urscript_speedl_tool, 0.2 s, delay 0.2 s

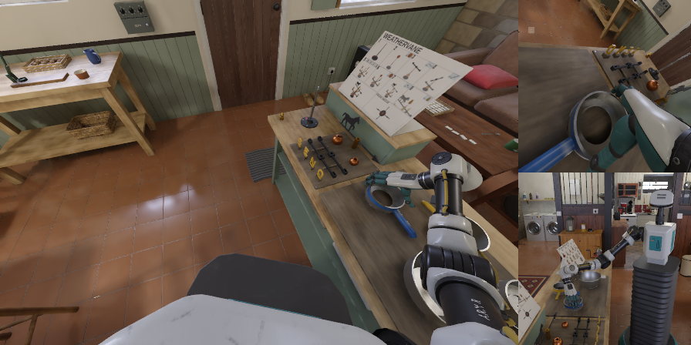R 505 627 348, 6 100 -4, -75 7 65, 96, tips 15 -36 106, 21 130 107, 4 130 108, -13 131 104, -31 125 83. Base. Camera 677, -1 80 60, 100 1 0

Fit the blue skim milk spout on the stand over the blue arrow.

speedl(in_tool([0.001, 0.002, 0.007, 0.00, 0.00, 0.00]), a=5)
rq_move(0)
set_thumb([0.000, 0.010, 0.013])
set_index([0.000, -0.013, 0.013])
set_middle([0.000, -0.018, 0.013])
set_ring([0.000, -0.013, 0.013])
set_little([0.003, -0.008, 0.010])
set_base([0.000, 0.000, 0.00])
